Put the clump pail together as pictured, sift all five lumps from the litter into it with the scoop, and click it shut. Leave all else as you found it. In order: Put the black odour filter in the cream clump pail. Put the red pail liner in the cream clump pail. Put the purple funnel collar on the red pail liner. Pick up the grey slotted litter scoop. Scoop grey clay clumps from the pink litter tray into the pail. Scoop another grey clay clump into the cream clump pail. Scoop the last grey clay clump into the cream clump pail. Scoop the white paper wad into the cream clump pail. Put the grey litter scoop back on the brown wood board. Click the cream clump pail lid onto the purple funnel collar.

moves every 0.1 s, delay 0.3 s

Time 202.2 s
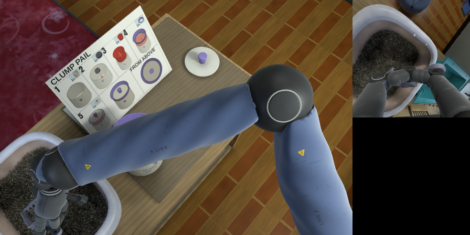C567 R415741275482593467480464409000t500497665i515475619m485532678e544630311

R503482492487499485500
R502482491488500485500
R502482491488500485500
R503482490487499486500
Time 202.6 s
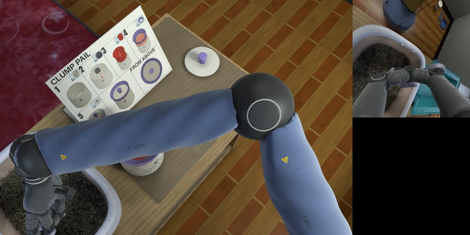C567 R417733272503586448470452418000t500497665i515475619m485532678e533633307

R503483491487499485500
R503483491487499485500
R503485491488500486500
R503489491489500487500
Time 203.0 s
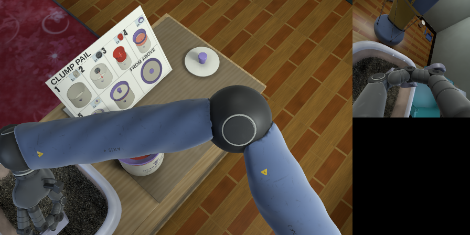C567 R419725268519573434460445427000t500497665i515475619m485532678e524635301

R503500493491499489500
R502512494493499491500
R501524496495500495500
R500532498497500497500
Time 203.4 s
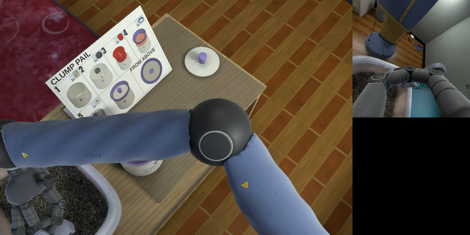C567 R420721265530558424450442436000t500497665i515475619m485532678e516638297

R500535499
R500534497
R501529497
R501525498
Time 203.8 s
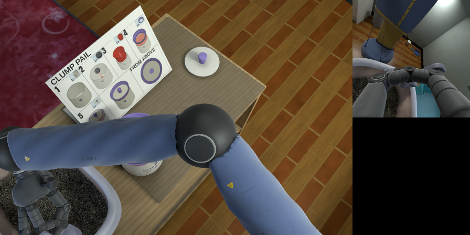C567 R421731265533552421447442439000t500497665i515475619m485532678e513644299

R501522498501500501500
R500521497502500502500
R500516495505500505500
R499510493507499508500
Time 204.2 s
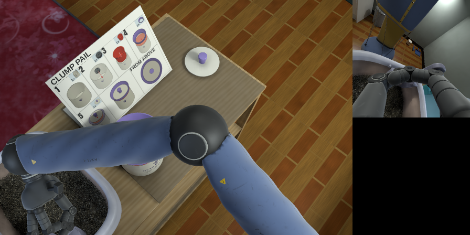C567 R421744264534552421447442439000t500497665i515475619m485532678e510652302

R499505490510498512500
R497502488512497514500
R494501488512496515500
R491503489511495515500i500499500
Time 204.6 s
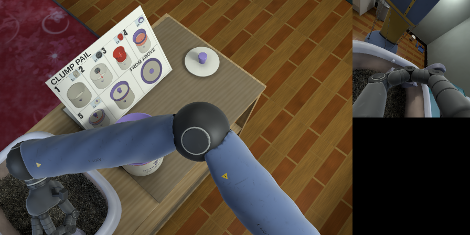C567 R421750262530560426452442434000t500497665i515475619m485532678e512654305

R491507494511494515500
R492508500511495515500
R493510505511495515500i500499499e511488501
R493512508510496516500i500500499e513490504
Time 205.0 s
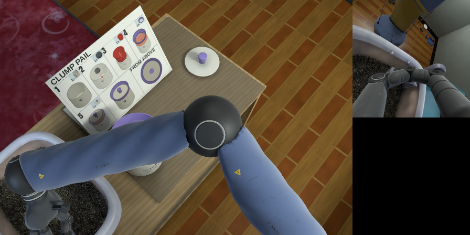C567 R418753258521576438469445422000t500497665i515475619m485532678e516649306

R492514510510497517500
R492515511510499517500
R492516512510500516500
R491516511510500516500i500501502
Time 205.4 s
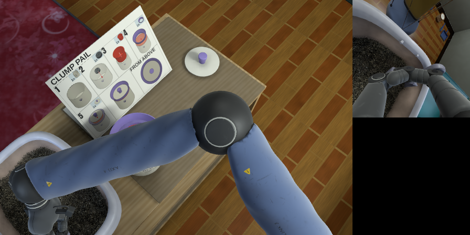C567 R414759262506588453488454412000t500497666i515474618m485532678e522643306

R492514510511501517500i500502503
R494511508511501518500i500503504
R496507508511501518500i500504505e521498512
R496505508511501518500i500504506e519498510
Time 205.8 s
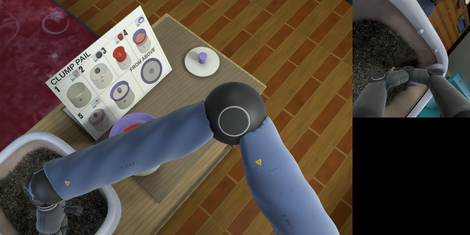C567 R411766267489593464497463407000t500497666i515474618m485532678e527643310

R495502509511502518500e519498510
R495498511510503518500e519499511
R497495513510504517500
R498492514511504517500
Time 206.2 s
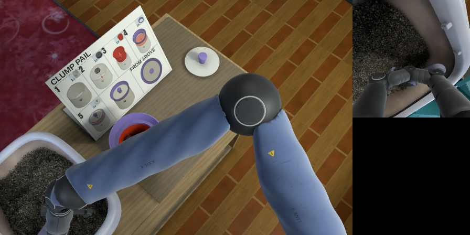C567 R408770271468592478503477403000t500497666i515476620m485532678e534642314

R501488514511505516500i500498496
R504483514511507515500i500496493e518494505
R508480514510509514500i500495491e516490501
R510479512509510513500i500495492e513489499
